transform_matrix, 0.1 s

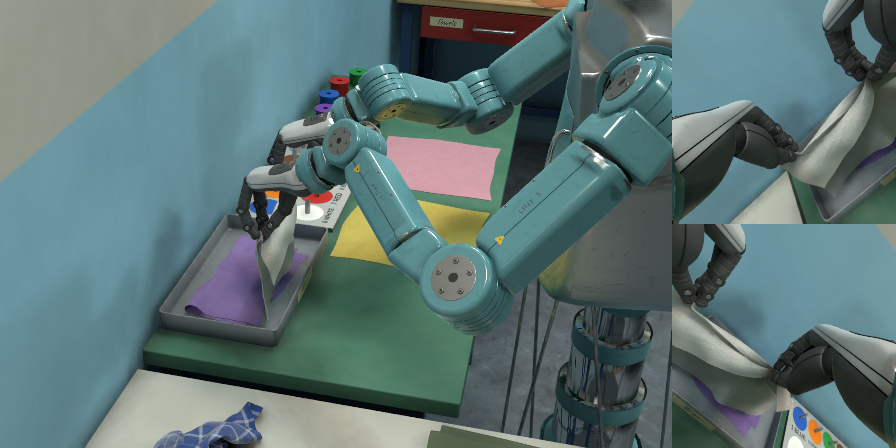R 544 -39 178, 24 1 -97, 97 2 24, 0, tips 17 41 123, 21 57 125, 4 57 125. L 553 117 179, 24 -3 -97, -96 14 -24, 0, tips 13 -39 125, 24 -47 125, 4 -50 126. Base. Camera 229 1361 917, 15 -86 -49, -98 -18 2
right matrix: -0.025 0.971 0.236 0.544 1.000 0.022 0.012 -0.039 0.007 0.236 -0.972 0.178; gripper: 0.000; thumb: 0.017 0.041 0.123; index: 0.021 0.057 0.125; middle: 0.004 0.057 0.125
left matrix: -0.146 -0.961 0.236 0.553 -0.989 0.143 -0.033 0.117 -0.002 -0.238 -0.971 0.179; gripper: 0.000; thumb: 0.013 -0.039 0.125; index: 0.024 -0.047 0.125; middle: 0.004 -0.050 0.126
base: 0.000 0.000 0.000

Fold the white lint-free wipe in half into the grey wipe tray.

right matrix: -0.026 0.977 0.210 0.519 1.000 0.025 0.004 -0.029 -0.002 0.210 -0.978 0.174; gripper: 0.001; thumb: 0.017 0.053 0.118; index: 0.021 0.047 0.121; middle: 0.004 0.052 0.123
left matrix: -0.147 -0.967 0.209 0.529 -0.989 0.144 -0.029 0.127 -0.002 -0.211 -0.977 0.175; thumb: 0.017 -0.058 0.117; index: 0.020 -0.036 0.120; middle: 0.005 -0.042 0.122
